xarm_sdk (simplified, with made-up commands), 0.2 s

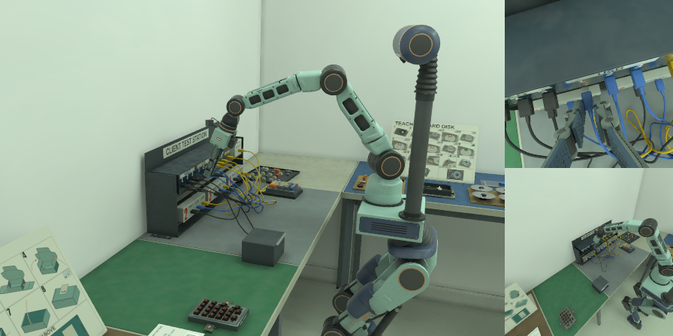R 664 139 1003, 39 0 -92, 1 -100 1, 15. Base. Camera -86 1823 1536, 31 -91 -27, -94 -33 2
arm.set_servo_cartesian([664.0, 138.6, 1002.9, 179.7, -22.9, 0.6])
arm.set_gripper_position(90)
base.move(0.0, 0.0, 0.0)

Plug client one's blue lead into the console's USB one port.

arm.set_servo_cartesian([668.9, 139.5, 1002.9, 179.7, -23.2, 1.3])
arm.set_gripper_position(0)
base.move(0.1, 0.0, 0.0)
